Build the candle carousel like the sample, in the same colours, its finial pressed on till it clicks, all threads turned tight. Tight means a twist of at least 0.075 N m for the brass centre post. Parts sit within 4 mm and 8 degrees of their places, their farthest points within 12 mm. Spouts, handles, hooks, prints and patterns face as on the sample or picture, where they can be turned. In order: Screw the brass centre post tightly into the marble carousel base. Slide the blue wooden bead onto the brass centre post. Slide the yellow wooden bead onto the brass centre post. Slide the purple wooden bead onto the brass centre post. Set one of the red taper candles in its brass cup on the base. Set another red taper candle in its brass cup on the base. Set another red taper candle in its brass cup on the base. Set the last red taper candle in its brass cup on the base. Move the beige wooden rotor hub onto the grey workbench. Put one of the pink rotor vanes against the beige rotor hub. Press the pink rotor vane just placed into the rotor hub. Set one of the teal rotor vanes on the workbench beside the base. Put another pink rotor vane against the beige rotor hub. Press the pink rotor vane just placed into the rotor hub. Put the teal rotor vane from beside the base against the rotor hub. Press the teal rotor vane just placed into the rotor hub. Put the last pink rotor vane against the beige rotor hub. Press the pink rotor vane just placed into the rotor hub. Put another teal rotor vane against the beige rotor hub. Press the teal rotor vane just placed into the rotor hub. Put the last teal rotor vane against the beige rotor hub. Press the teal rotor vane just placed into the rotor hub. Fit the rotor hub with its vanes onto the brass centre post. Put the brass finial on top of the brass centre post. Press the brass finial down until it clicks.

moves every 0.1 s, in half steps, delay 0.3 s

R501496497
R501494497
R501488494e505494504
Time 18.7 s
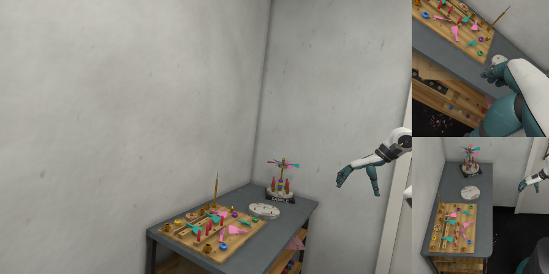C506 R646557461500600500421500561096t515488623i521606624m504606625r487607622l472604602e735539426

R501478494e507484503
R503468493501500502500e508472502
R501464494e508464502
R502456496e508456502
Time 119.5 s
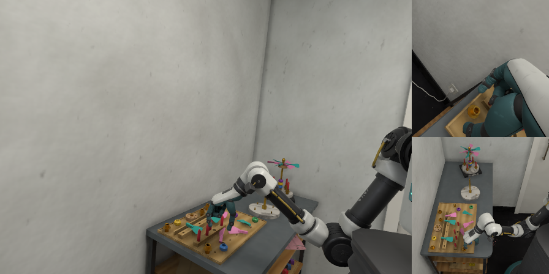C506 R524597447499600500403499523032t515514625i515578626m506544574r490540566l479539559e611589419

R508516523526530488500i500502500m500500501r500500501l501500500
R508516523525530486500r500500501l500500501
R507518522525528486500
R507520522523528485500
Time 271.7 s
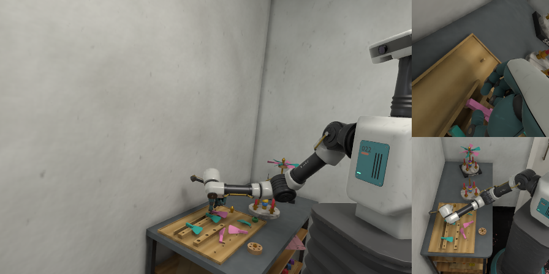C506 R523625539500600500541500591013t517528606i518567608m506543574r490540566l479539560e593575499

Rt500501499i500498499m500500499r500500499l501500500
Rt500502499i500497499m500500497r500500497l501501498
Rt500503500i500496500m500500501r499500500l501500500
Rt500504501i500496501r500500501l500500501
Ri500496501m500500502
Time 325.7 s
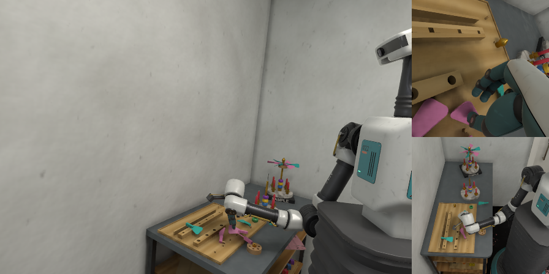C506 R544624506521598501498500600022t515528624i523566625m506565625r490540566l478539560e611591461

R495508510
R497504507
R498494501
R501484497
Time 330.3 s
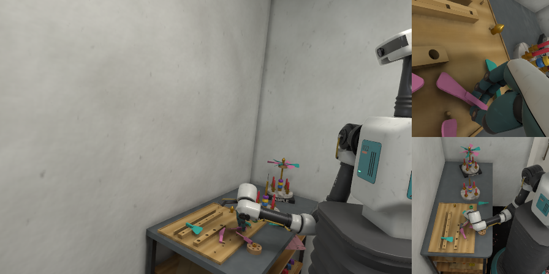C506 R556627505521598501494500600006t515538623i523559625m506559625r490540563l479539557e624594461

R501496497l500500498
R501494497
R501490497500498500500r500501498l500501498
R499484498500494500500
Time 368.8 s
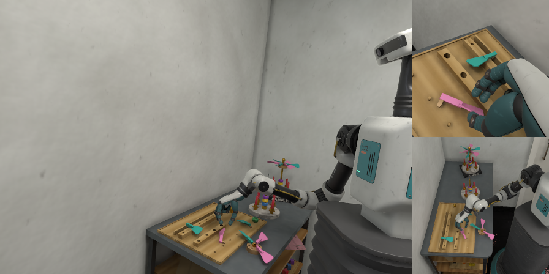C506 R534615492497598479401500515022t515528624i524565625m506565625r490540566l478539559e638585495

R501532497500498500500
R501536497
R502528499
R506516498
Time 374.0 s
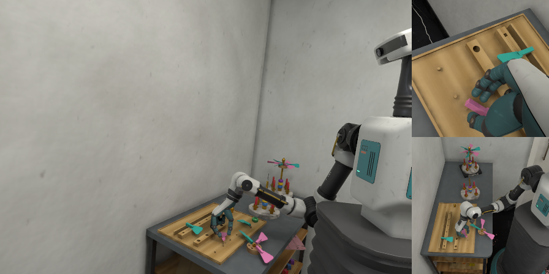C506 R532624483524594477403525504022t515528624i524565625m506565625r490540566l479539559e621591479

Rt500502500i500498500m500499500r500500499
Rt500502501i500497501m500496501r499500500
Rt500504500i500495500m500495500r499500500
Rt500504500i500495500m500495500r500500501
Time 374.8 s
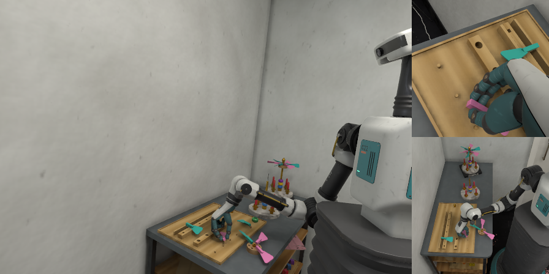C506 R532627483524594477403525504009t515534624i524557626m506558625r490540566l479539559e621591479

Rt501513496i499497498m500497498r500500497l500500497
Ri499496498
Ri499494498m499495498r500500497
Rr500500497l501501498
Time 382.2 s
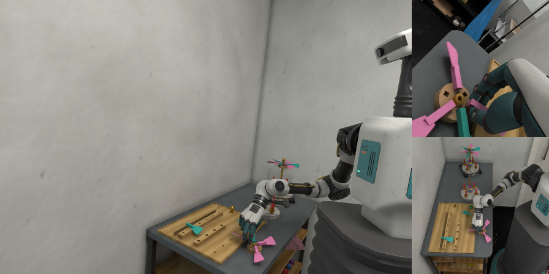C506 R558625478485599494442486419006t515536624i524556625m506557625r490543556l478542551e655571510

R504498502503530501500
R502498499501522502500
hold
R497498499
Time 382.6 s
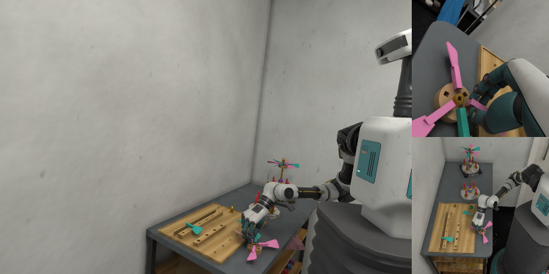C506 R559624480484599499423487437006t515536624i524556625m506557625r490543556l478542551e662572506

hold
hold
Ri498493498
hold
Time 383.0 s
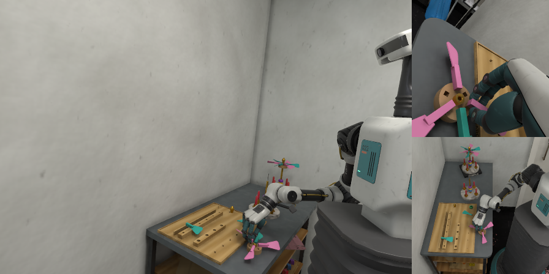C506 R559624480483599500419486442006t515536624i524556625m506557625r490543556l478542551e665574502

R498498497
R498500497
hold
hold
Rt501508498i499495498m500497499
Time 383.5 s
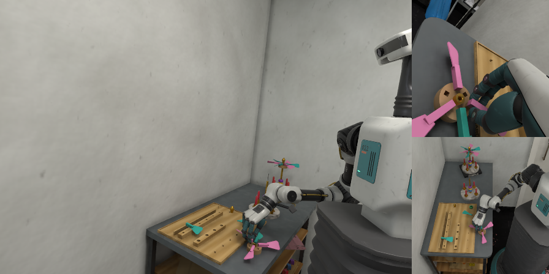C506 R559624480483599500420486442006t515536624i523556626m506557625r490543556l478542551e664574502

Rt500503499i500498499m500499499
Rt500499500i500501500m500501500
Rt500497500i500503500m500503500
hold
R496498498
Rt500501500i500503500m500501500r500499502l500499501
R498496497t500501500m500501500r500497503l501497503
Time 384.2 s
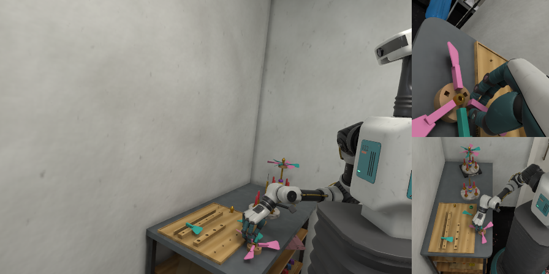C506 R559625480483599500420486442010t515533624i523558626m506558625r490543556l478542551e664574502

R499494498r500498506l500499504
R499482498r500500504l500499503
R498472497501502497500t500494500i500506500m500506500r500500504l500500502
R492476491500504493500t500486500i500513500m500514500r500500504l500500502
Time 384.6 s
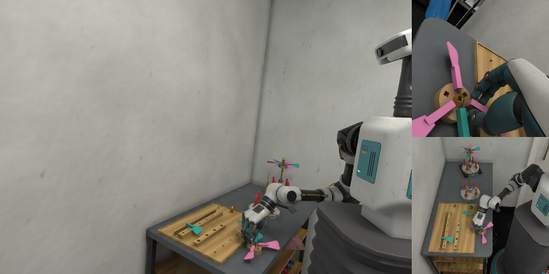C506 R559625480483599500420486442013t515533624i523561626m506560625r490541558l478540553e664574502

R486486485500504488500r500499503
R481494481500504486500r500500502l501500502
R480496480499506484500r500500502
R480498480499506484500l500500502
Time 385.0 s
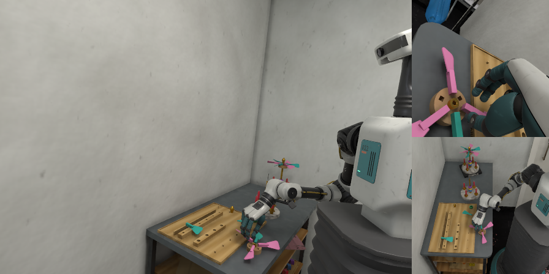C506 R558620479486599500418489444029t515525624i523569626m506569625r490540564l478540556e663573504

R483498485500504486500l500500502
R491498489
hold
Rl501499501
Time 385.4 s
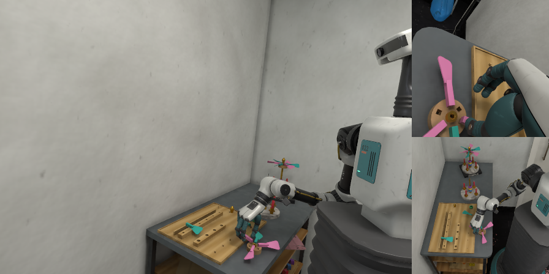C506 R555620476497600500415498447040t515519624i523574626m506574625r490540566l478540558e655583493

hold
R499498498499500498500
hold
R496500498
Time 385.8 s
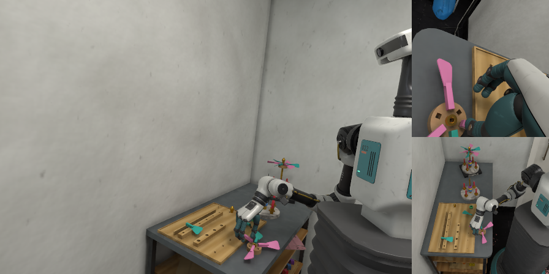C506 R555620475500600500415500447040t515519624i523574626m506574625r490540566l479539559e652586490

R496506498
R496510498
R496510498
R499508498
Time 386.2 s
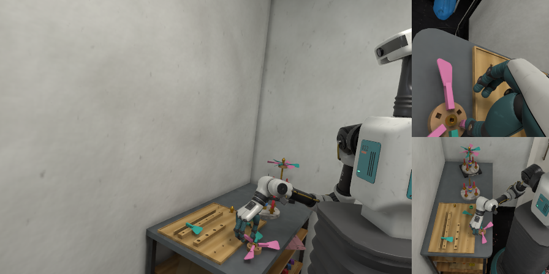C506 R554620475500600500415500447040t515519624i523574626m506574625r490540566l479539560e652586490

R499508498
Rt501503500
hold
Rt501505501
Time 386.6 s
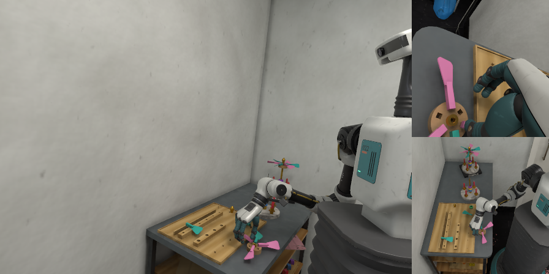C506 R554622475500600500415500447043t514517624i523574626m506574625r490540566l479539560e651586489

R496504498
R494504494t501506500
R494506494t501507500
R497510495t501508499
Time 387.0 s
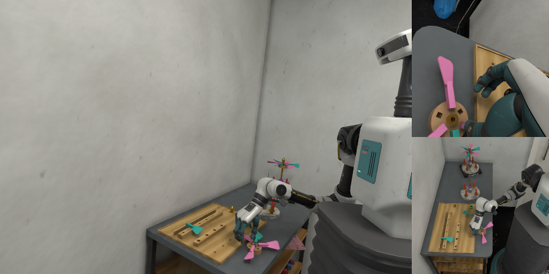C506 R554622475501600500415501447043t515516625i523574626m506574625r490540566l479539560e651587488

R498516497
R499522498t501506499
R499524498
R499526498t501506499
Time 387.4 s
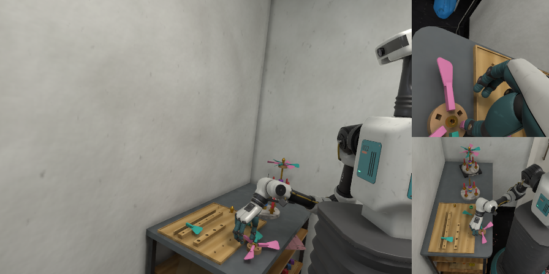C506 R554622475501600500415501447040t515519625i523574626m506574625r490540566l479539560e650587487

R501526497
Rt500504500
Rt500502501
Rt500500502
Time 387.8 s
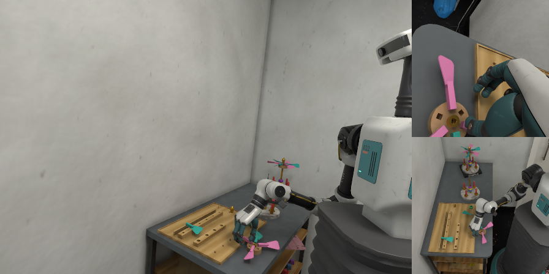C506 R554624475501600501415501447038t516521624i523574626m506574625r490540566l479539560e650588486

Rt500498502
Rt500496501
Rt499497500
R502500499t499496500
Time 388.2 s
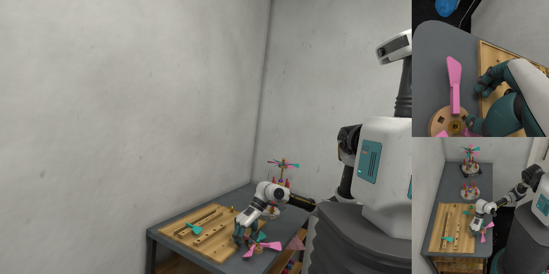C506 R554626475501600500415501447036t516523624i523574626m506574625r490540566l479539560e650588485

R502492499t499495500
R499486498
R499480498
R499482498t500499500
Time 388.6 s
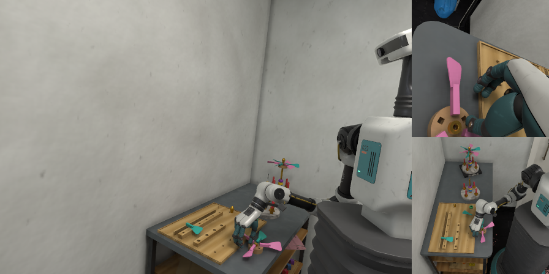C506 R554626475501600500415500447037t515522624i523574626m506574625r490540566l479539560e651588485

Rt500501500
R498496497
hold
hold
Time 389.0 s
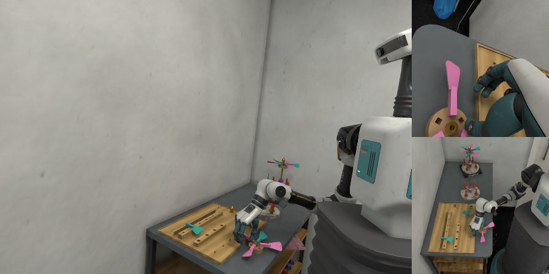C506 R554623475500600500415500447041t515518624i523574626m506574625r490540566l479539560e652587487

R499490498500504500500t500505500i500494500m500495500
R499480498500506500500
R499472498502508499500t500505500i500494500m500495500
R498470497502510499500t500504500i500495500m500495500
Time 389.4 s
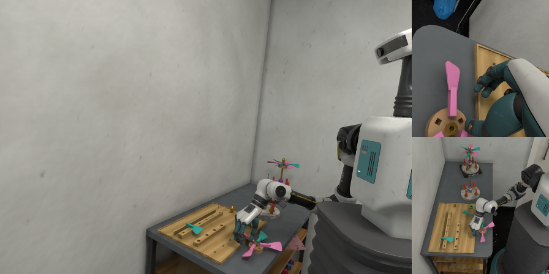C506 R554623475500600499415500447040t515520624i523574626m506574625r490540566l479539560e651587487

R498472497500510500500t500504500i500497500
R499478498500506500500t500503499i500497499m500498499r500500499
R499488498500504500500t500502500i500499500m500499500
Rt500503499i500498499m500498499l500500499
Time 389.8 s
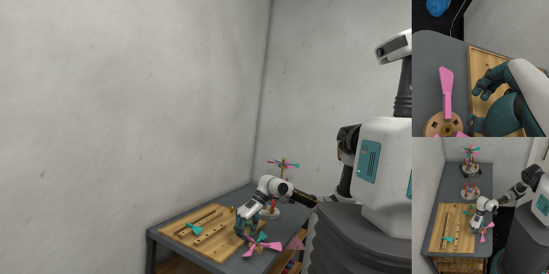C506 R554618475500600500412500453027t515525624i523566626m506567625r490540566l479539560e651587487

Rt501507498i500497499m500496499r500500497l500500498
Rt500499500i500501500m500501500r500500501l500501500
Rt500498501m500501501r500500501l500500501 B500501499
B498506492
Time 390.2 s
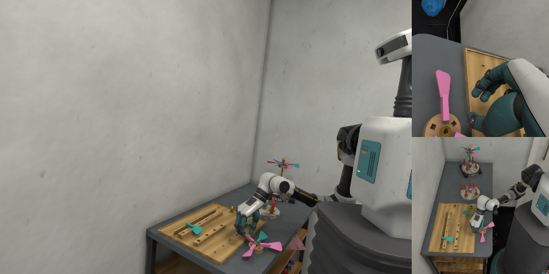C506 R554616475500600500410500455021t515529624i523564625m506565625r490540566l479539559e651587488

B496516478
B493527461
B491537448
R502494489 B489545438
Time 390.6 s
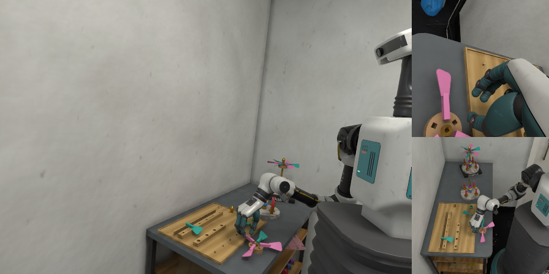C506 R555616475500600499410500457022t515528624i523565625m506565625r490540566l479539560e652587487

B488549432
B488551429
B489548433
B490543439
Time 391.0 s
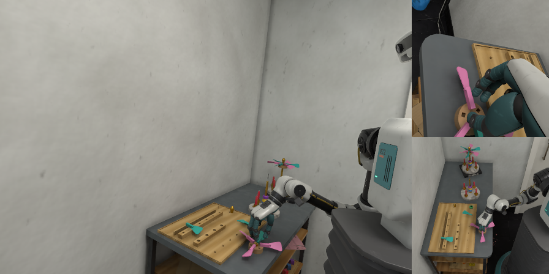C506 R569616469500600500404500472022t515528624i523565625m506565625r490540566l479539560e664588467

B492536448
B494527461
B496516477
hold
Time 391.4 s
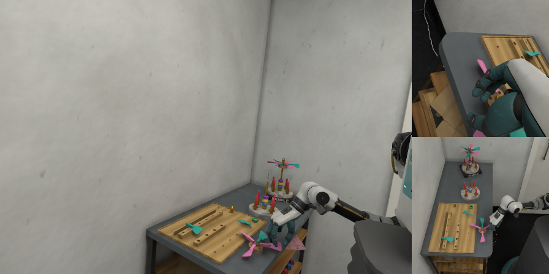C506 R584616460500600500400500491022t515528624i523565625m506565625r490540566l479539560e679587441

hold
hold
hold
hold
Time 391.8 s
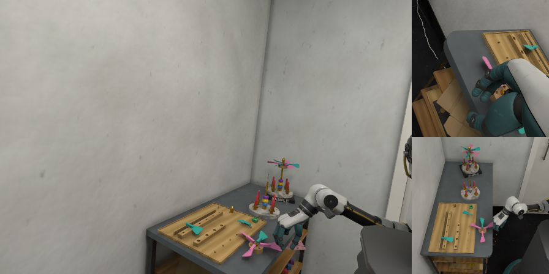C506 R588616457500600500400500497022t515528624i523565625m506565625r490540566l479539560e683586430

hold
hold
hold
hold
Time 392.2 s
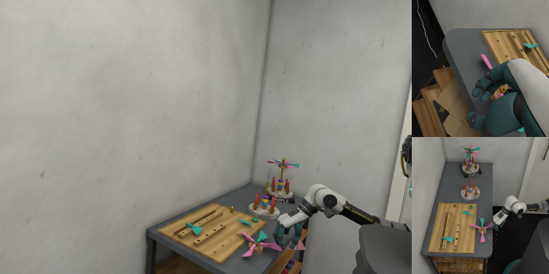C506 R588616458500600500400500496022t515528624i523565625m506565625r490540566l479539560e682587430

R497486502500502500500
R496472505499504498500
R496456512498510497500
R495446522499518496500
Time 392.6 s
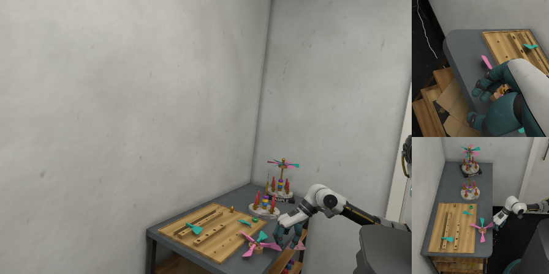C506 R588616458500600499400500497022t515528624i523565625m506565625r490540566l479539560e682587430

R493442533498526494500
R493450540496532493500
R491462544496538493500
R492476546496540493500
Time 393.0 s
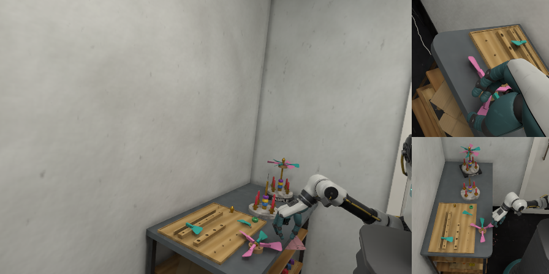C506 R588606462502600499400502506022t515528624i523565625m506565625r490540566l479539560e682585436

R492484543497540495500
R493490545497538495500
R493494545497540495500
R495496544498540497500
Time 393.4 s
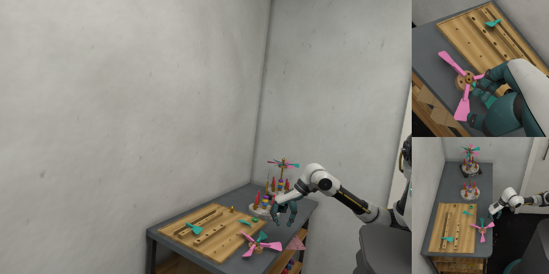C506 R587600471506600494406507533022t515528624i523565625m506565625r490540566l479539560e677583444

R494498542496540498500
R495502539496540498500
R494502538496538498500
R495504537496538498500
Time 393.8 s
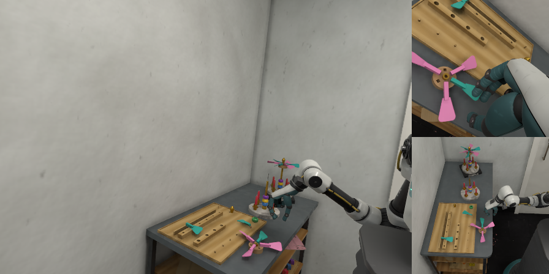C506 R586599481506599489420511559022t515528624i523565625m506565625r490540566l479539560e670583446

R497506535496538498500
R496508534496540498500
R497508533496540498500
R497508528496540498500
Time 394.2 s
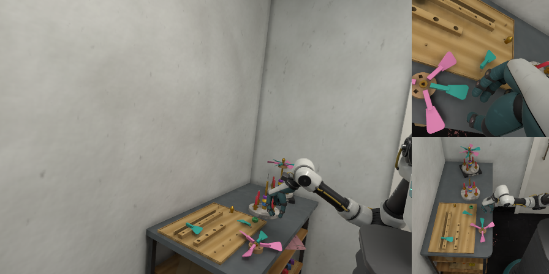C506 R585600489503599484440515578022t515528624i523565625m506565625r490540566l479539560e664585446

R496510527498540497500
R495512525498540497500
R495514522498538497500
R496514519498540497500
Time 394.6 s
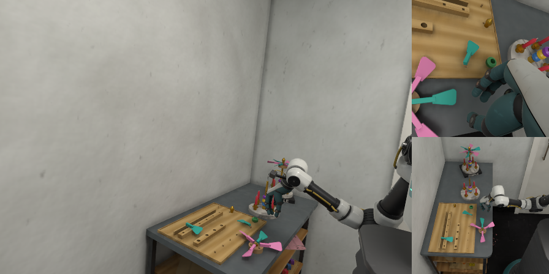C506 R584602496499598480466518592022t515528624i523565625m506565625r490540566l479539560e657585446

R494514516498540497500
R494516513498540497500
R492516510498540494500
R490516507500538493500
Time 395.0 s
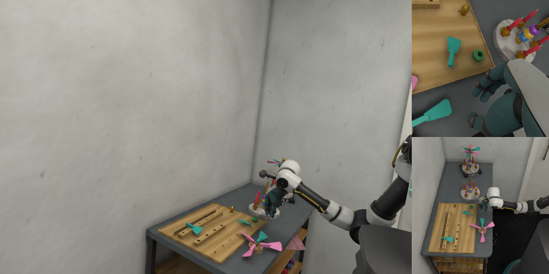C506 R583606501496598479494521598022t515528624i523565625m506565625r490540566l479539560e648586444

R488518503500538493500
R488518500502538492500
R487516494501538490500
R483516489502538489500
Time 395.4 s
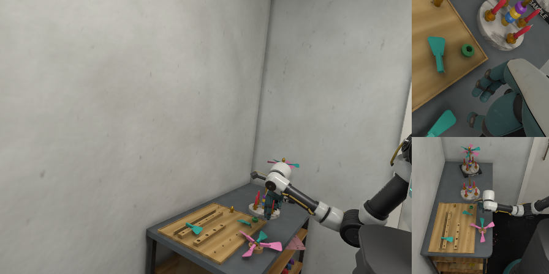C506 R581610504493598479523522595022t515528624i523565625m506565625r490540566l479539560e638586442

R479516485504538488500
R475514480507538486500
R471510474509536485500
R469508468511534483500
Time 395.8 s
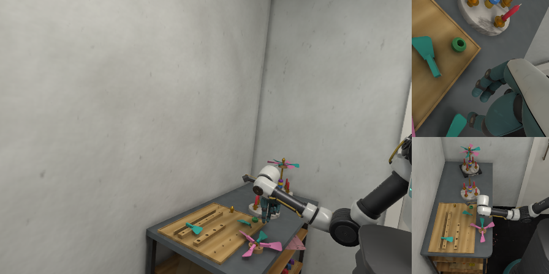C506 R578614503495598482550518585022t515528624i523565625m506565625r490540566l479539560e628584439

R463506462514530481500
R457504456517528479500
R453502450522524479500
R450502445525520479500
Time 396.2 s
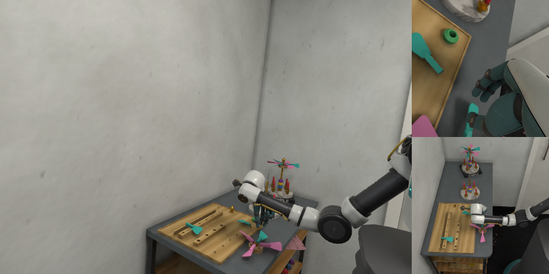C506 R572617498503599489572506570022t515528624i523565625m506565625r490540566l479539560e615580434

R452506448524514482500
R459508455521508484500
R471512466515504490500
R483510478510502493500
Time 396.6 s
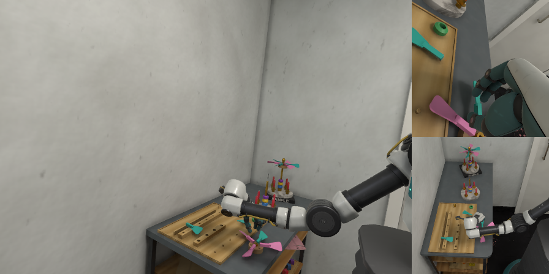C506 R562618488517598504581484556022t515528624i523565625m506565625r490540566l479539560e601573427

R495506489
hold
hold
hold
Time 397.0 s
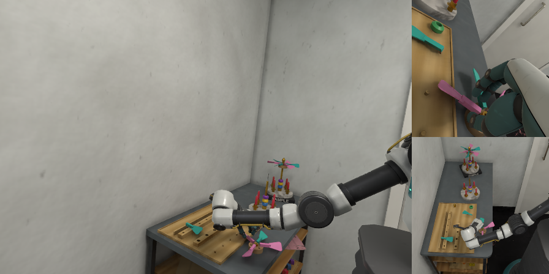C506 R557621482525596513581472551022t515528624i523565625m506565625r490540566l479539560e592565424

R501496497
hold
R502494496
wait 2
R503496498
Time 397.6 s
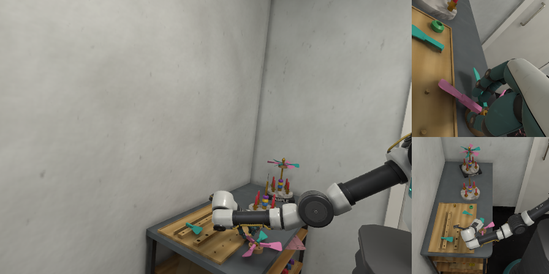C506 R557621483525596513581472551022t515528624i523565625m506565625r490540566l479539560e592565424

hold
hold
R494494502500494500500t500491500i500509500m500509500
R487490509499490503500
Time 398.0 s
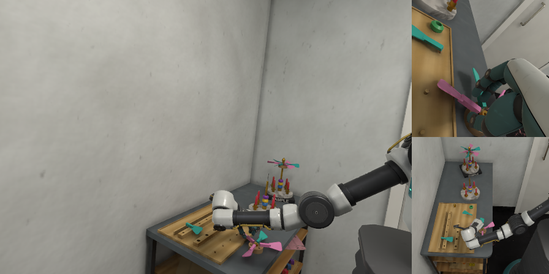C506 R557621482525596513581472551022t515528624i523565625m506565625r490540566l479539560e592566424

R478484514498482504500
R473480520498474504500
R469478525497468507500
R471478529495462508500
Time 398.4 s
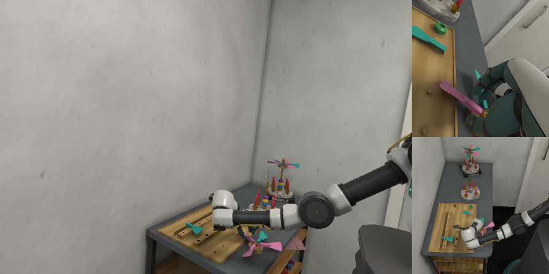C506 R556620483524596513579473554035t515522625i523572625m506572625r490540566l479539560e592565424

R481480526494460506500
R493484519494462506500
R505490511494462506500
R515494505494460506500
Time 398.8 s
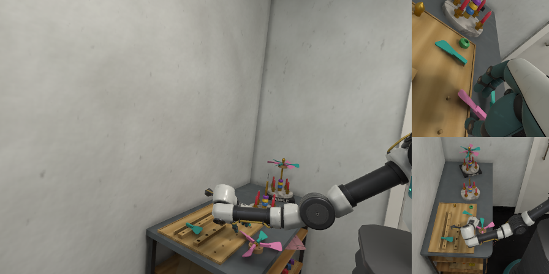C506 R549617489516598515566478572040t515519624i523574625m506574625r490540566l479539560e594567424

R523498499493460504500
R527502494493462504500
R527504490493462504500
R526504488492460503500
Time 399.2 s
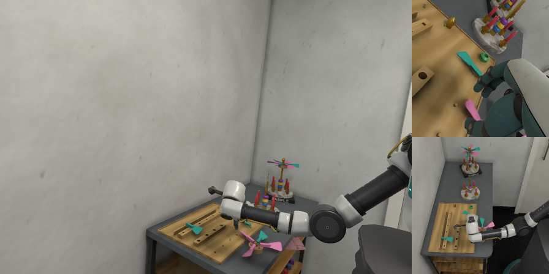C506 R549615492508599514544484588040t515519624i523574625m506574625r490540566l479539560e602576421

R523504487494460502500
R521504489494462502500
R521504489491462501500
R520502490491462501500
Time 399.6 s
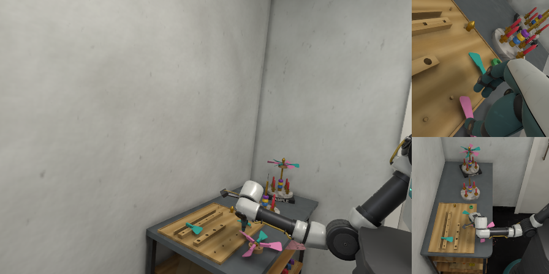C506 R554616491502600509517490598040t515519624i523574625m506574625r490540566l479539560e614585417

R517502489493466500500
R513500491494470499500
R509500492494478499500
R506500494497486499500
